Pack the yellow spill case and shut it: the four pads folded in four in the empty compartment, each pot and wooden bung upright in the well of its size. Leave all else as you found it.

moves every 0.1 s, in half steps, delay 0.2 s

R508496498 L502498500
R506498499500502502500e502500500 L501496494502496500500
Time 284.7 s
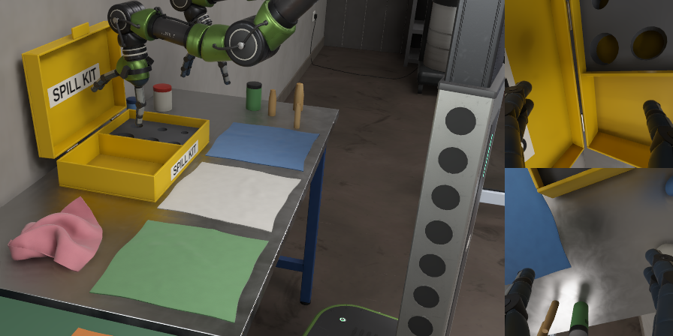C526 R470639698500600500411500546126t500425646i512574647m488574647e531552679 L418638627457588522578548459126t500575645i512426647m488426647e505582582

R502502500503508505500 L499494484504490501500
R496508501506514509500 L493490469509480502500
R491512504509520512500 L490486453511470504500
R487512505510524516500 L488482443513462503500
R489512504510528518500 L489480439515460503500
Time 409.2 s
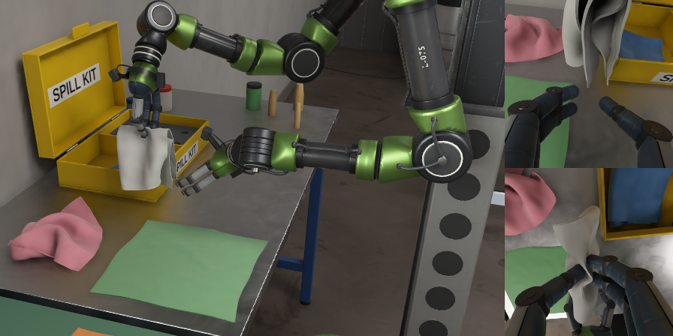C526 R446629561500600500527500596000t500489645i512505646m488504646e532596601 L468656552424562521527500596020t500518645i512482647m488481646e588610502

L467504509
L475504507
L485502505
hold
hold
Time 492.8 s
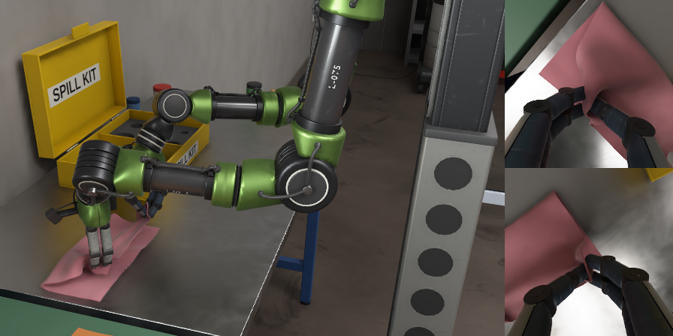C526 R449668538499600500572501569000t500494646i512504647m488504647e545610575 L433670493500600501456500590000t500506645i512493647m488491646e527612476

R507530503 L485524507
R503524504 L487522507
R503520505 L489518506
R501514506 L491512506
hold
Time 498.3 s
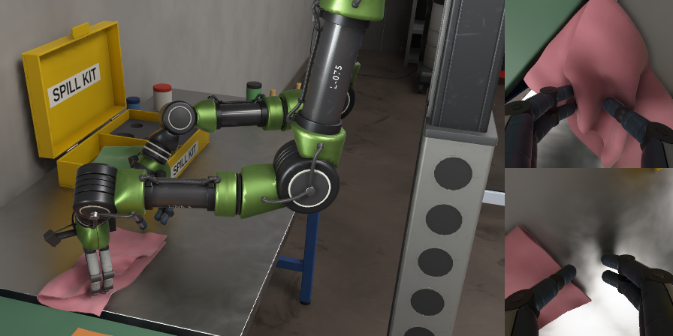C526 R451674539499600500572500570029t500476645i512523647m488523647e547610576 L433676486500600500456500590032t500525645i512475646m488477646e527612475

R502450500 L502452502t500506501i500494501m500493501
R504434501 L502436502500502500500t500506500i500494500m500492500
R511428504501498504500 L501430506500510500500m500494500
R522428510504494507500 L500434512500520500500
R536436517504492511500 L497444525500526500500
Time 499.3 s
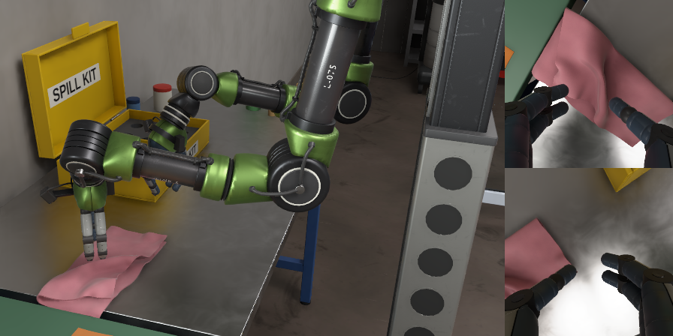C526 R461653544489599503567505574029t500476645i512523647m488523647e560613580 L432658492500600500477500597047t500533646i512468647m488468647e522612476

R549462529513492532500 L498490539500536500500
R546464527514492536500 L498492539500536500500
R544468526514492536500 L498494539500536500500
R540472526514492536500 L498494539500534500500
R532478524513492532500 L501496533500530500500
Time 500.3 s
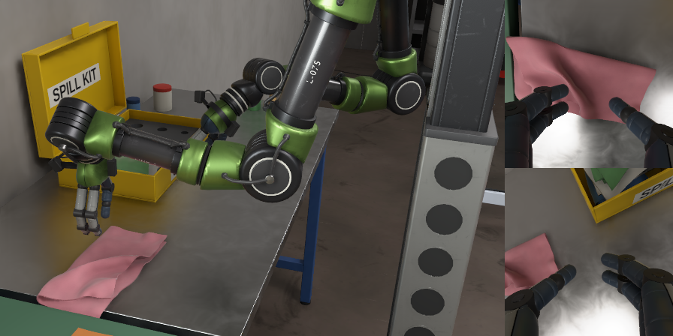C526 R474642554452587514554517582029t500476645i512523647m488523647e590610591 L431655506500600500518500598047t500533646i512468647m488468647e513610479

hold
R502498500
hold
L502500500t500504500i500496500m500496500
L507506492500504500500
L509514486500506500500
L515526474500510500500
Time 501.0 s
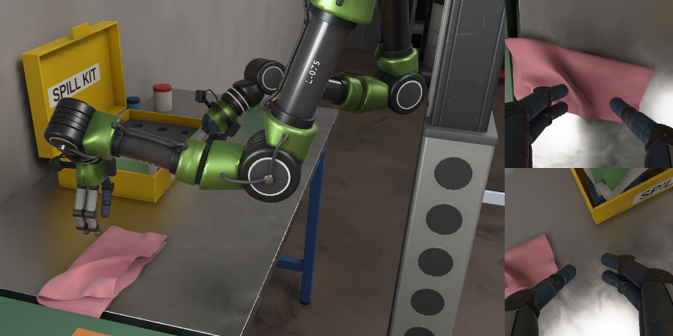C526 R474641554452586514554517582029t500476645i512523647m488523647e590610591 L431655506500600500519500598052t500535646i512466647m488466647e513610479

L518538470500514500500
L518548470500516500500
L514550477500516500500
L509548486
L505542493498506500500
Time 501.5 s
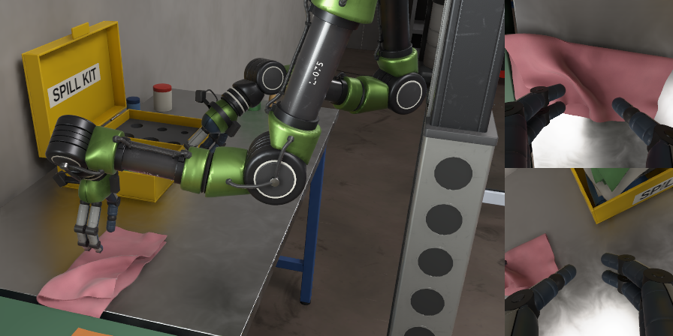C526 R474641554452586514554517582029t500476645i512523647m488523647e590610591 L434664500500600501529499596055t500537645i512464647m488465646e515610477

L504538497
L502536500
L502534502
L502534502
L502528500
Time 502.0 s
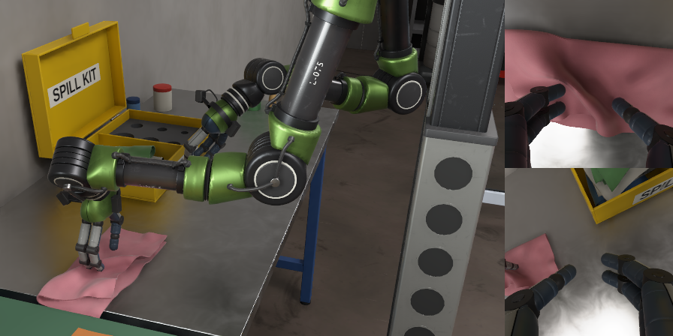C526 R474641554452586514554517582029t500476645i512523647m488523647e590610591 L434672499500600500531500595055t500537645i512464647m488465646e514610477

L500522500
L502514500
hold
hold
hold
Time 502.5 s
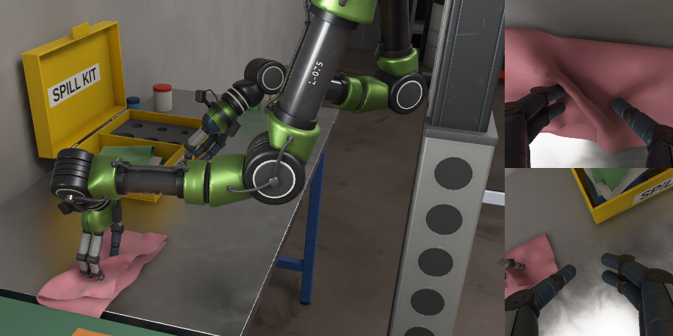C526 R474641554452586514554517582029t500476645i512523647m488523647e590610591 L434676499500600500531500595055t500537645i512465647m488465646e514610477

L502504500
hold
Lt500495500i500505500m500505500
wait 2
Lt500495500i500505500m500505500
Lt500495500i500505500m500505500
Lt500495500
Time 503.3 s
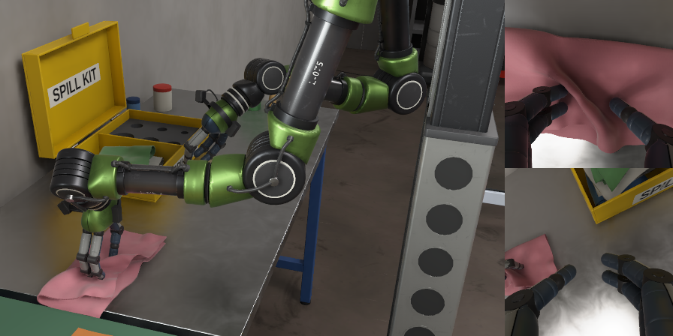C526 R474641554452586514554517582029t500476645i512523647m488523647e590610591 L434676500500600500531500595046t500532645i512468646m488469646e514610477

Lt500495500i500505500m500505500
Lt500495500i500505500m500504500
Lt500495500m500504500
Lt500495500i500504500m500504500
Lt500495500i500504500m500504500
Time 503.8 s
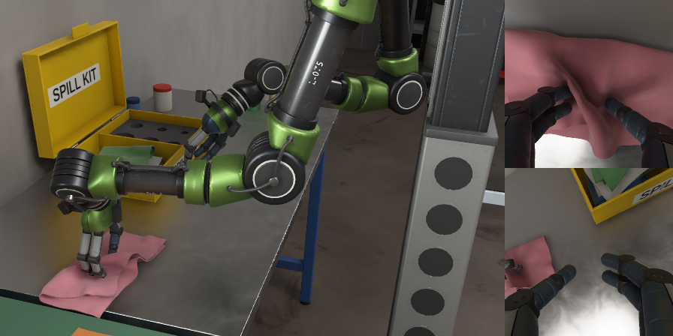C526 R474641554452586514554517582029t500476645i512523647m488523647e590610591 L434676500500600500531500595035t500526645i512474646m488474646e514610477

Lt500495500i500504500m500504500
Lt500495500i500504500m500504500
Lt500495500i500504500m500504500
Lt500495500i500504500
Lt500495500i500504500m500504500
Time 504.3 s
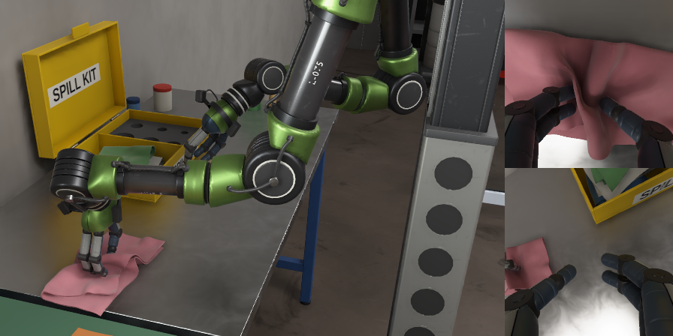C526 R474641554452586514554517582029t500476645i512523647m488523647e590610591 L434676500500600500531500595024t500520645i512479646m488479646e514610477

Lt500495500i500504500m500504500
Lt500495500i500504500
Lt500495500i500504500m500504500
Lt500495500i500504500m500504500
Lt500495500i500504500
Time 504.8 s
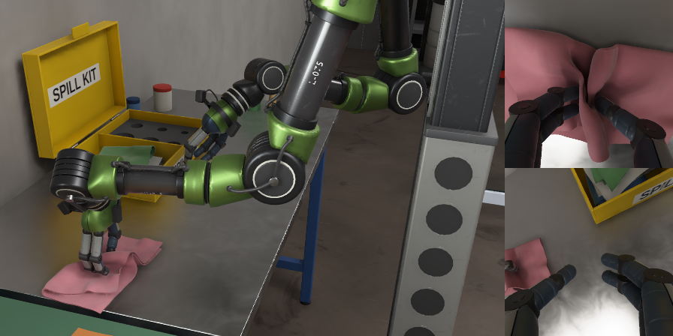C526 R474641554452586514554517582029t500476645i512523647m488523647e590610591 L434676500500600500531500595012t500513645i512484646m488483646e514610477

Lt500495500i500504500m500504500
Lt500495500i500504500m500504500
Lt500500499i500505500m500505500
Li500506500m500505500
Lm500506500
Li500506500m500506500
Lt500499500i500507499m500506499
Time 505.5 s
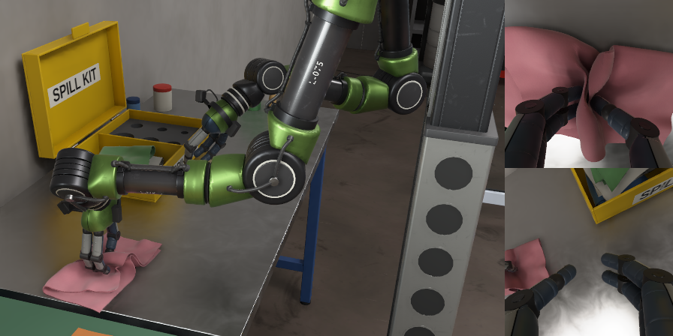C526 R474641554452586514554517582029t500476645i512523647m488523647e590610591 L434676499500600500531500595006t500511645i512489647m488489647e514610477

Lt500499500i500507499m500507499
Lt500499500i500507499m500507499
Li500502499m500504499
Lt500489496i500509496m500509496
Lt500480490i500516492m500515492
Lt500473485i500521489m500521489
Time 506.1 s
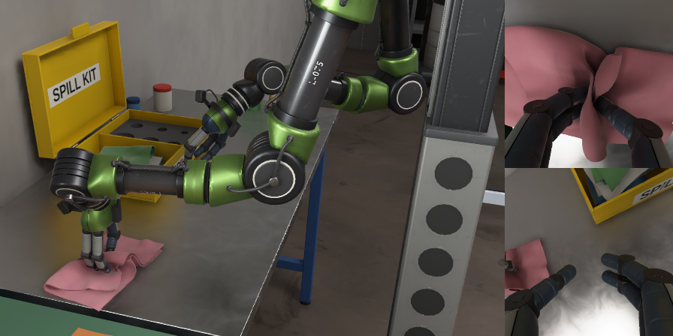C526 R474641554452586514554517582029t500476645i512523647m488523647e590610591 L434676499500600500531500595002t500512646i512492647m488492647e514610477

hold
hold
Lt500476487m500519490
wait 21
L504494501
L504480501
L505460503
L503442504
L503432505
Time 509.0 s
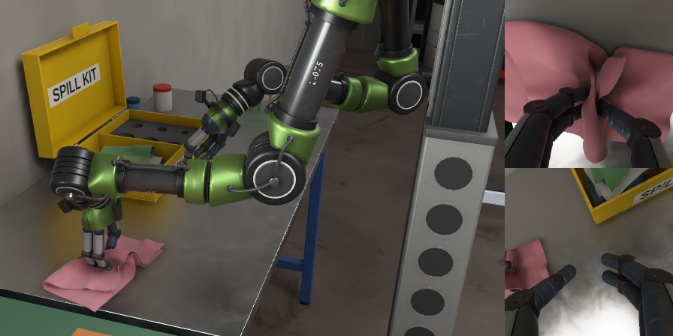C526 R474641554452586514554517582029t500476645i512523647m488523647e590610591 L434673500500600500531500595000t500509644i512494646m488494646e514610477

L503432505
L503440504
L503454504
L502470502
hold
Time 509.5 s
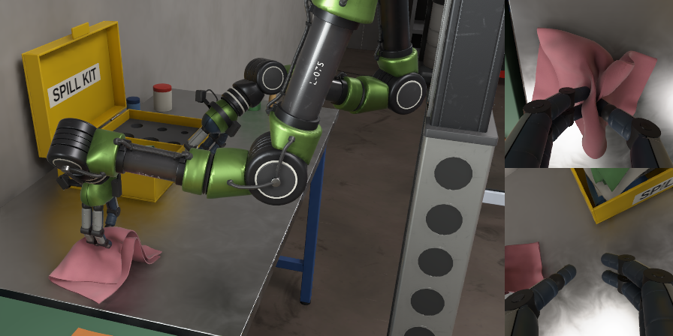C526 R474641554452586514554517582029t500476645i512523647m488523647e590610591 L434661501500600500531500595000t500509644i512494646m488494646e515610478

hold
hold
hold
L502486502
L500472502500498502500
L499450506501498504500
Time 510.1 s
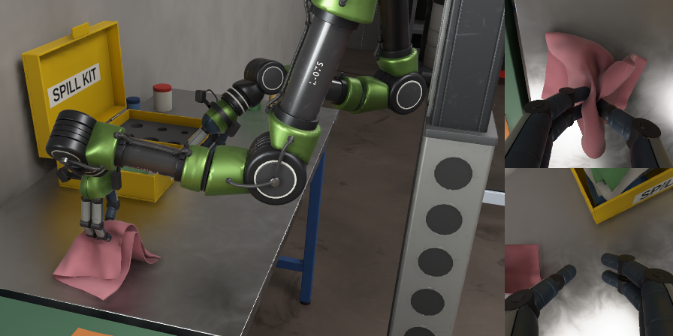C526 R474641554452586514554517582029t500476645i512523647m488523647e590610591 L434659501500600500531500595000t500509644i512494646m488494646e515610478

L499436513503496505500
L498428521504496507500
L497426527504496507500
L497430535501496506500
L498434541501498504500
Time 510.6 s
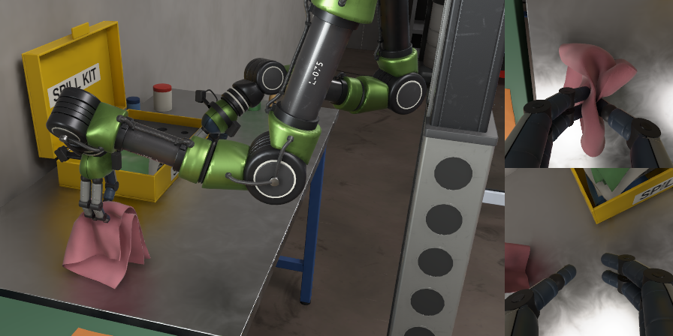C526 R474641554452586514554517582029t500476645i512523647m488523647e590610591 L434646504496600501528500596000t500509644i512494646m488494646e514610478

L500440551501500504500
L502446559501500504500
L503454565
L504460567503500504500
L502470559
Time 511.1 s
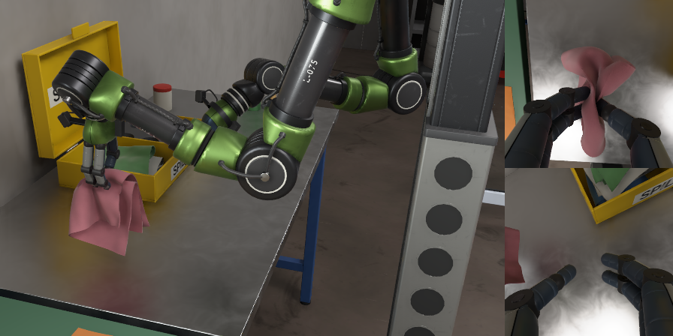C526 R474641554452586514554517582029t500476645i512523647m488523647e590610591 L433634514493600501527500596000t500509644i512494646m488494646e511609481

L504478548
L502488530
hold
hold
hold
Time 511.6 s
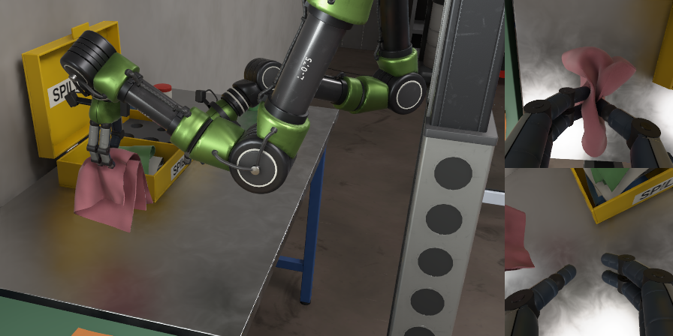C526 R474641554452586514554517582029t500476645i512523647m488523647e590610591 L433630523492600503527500596000t500509644i512494646m488494646e509608484

hold
hold
hold
hold
hold
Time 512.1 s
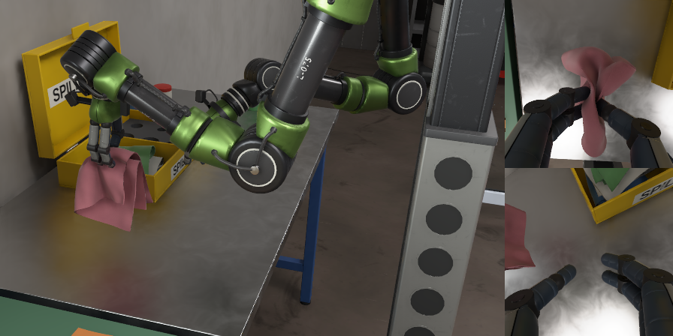C526 R474641554452586514554517582029t500476645i512523647m488523647e590610591 L433630523492600503527500596000t500509644i512494646m488494646e509608484

hold
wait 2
R497494513503496504500t500493500i500506500m500507500 L500494502
R489490527508492507500t500485500i500515500m500515500 L499492504
R482482549512484510500t500479500i500521500m500521500 L496486509500500498500
R474478563515480511500 L495484513
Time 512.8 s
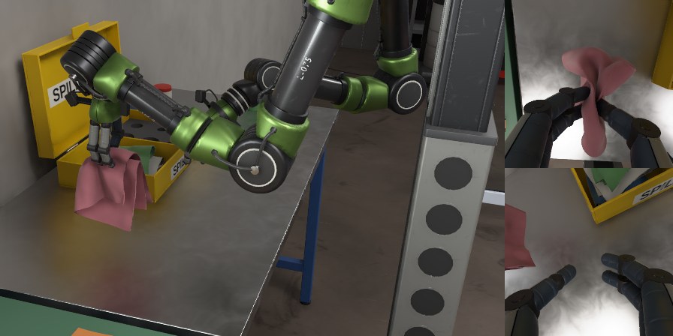C526 R474641555451586514553517583035t500473646i512525647m488525647e591610590 L433630524492600503527500596000t500509644i512494646m488494646e509608484

R468474574517476513500 L493482516497500496500
R467474578517476515500 L493480516
R465472579519476514500 L493480516499500496500
R465472579519476514500 L493480516
R465470579519474514500 L493480516499500496500
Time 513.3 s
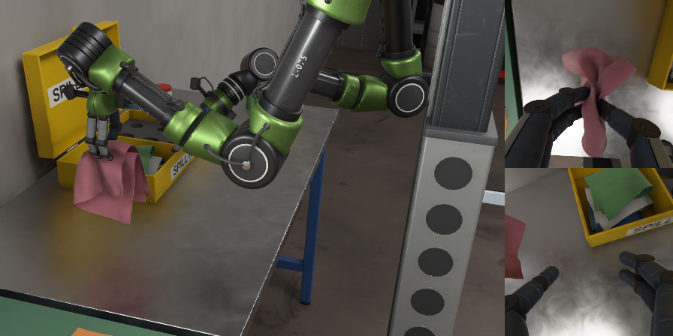C526 R467636570441579515537510592072t500455646i512544647m488544647e591610584 L431626527494600502527500596000t500509644i512494646m488494646e505607486

R467472576519476514500 L493482516
R473476567517478513500 L495484513
R480482551514484509500 L496486509500500498500
R488488533
hold
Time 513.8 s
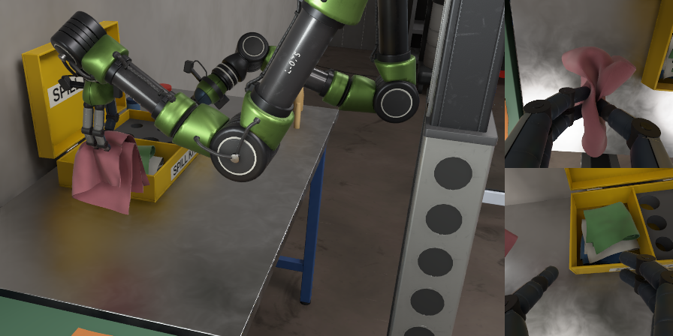C526 R460631584432572514522502598072t500455646i512544647m488544647e585611579 L430623530496600501527500596000t500509644i512494646m488494646e501605488

hold
L502498500
hold
hold
hold
